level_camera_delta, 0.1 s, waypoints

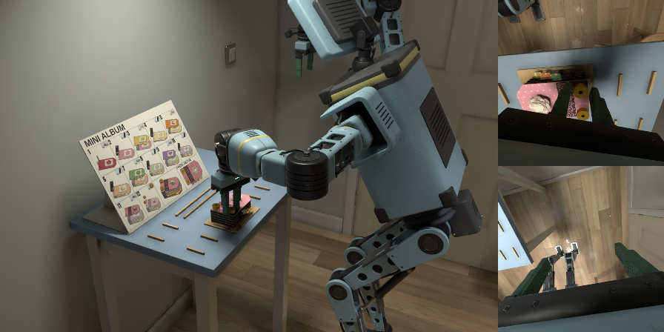R 222 527 1969, 0 100 0, 45 0 89, 110. L -51 746 1264, -1 100 0, -71 0 -70, 31. Base. Camera 813, 0 44 90, 100 0 0

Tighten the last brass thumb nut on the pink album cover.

L500500500500441499500 B500500500
